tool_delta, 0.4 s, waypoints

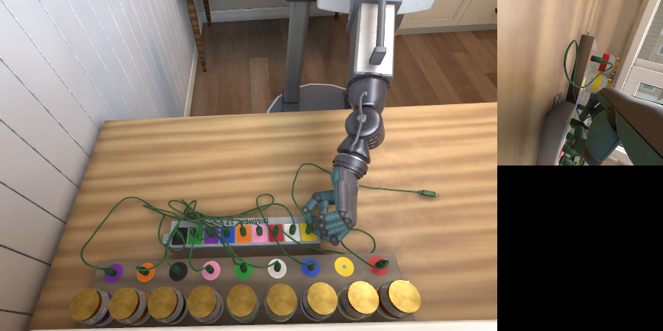R 91 532 200, -83 46 -32, 36 0 -93, 0, tips 16 35 105, 19 58 104, 7 33 70, -8 28 65, -17 31 56. Base. Camera 582, -4 83 56, 100 5 0

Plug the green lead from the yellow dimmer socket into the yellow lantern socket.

R503500481500500500506t501493500i499507501m499502513r499502509l499501510 B500500500
